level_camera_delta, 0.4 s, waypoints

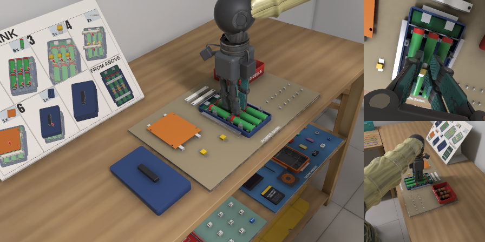R 85 507 665, 0 100 0, 72 0 69, 15. Camera 556, -6 64 77, 100 9 0

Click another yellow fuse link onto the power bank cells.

R500491499500500500500
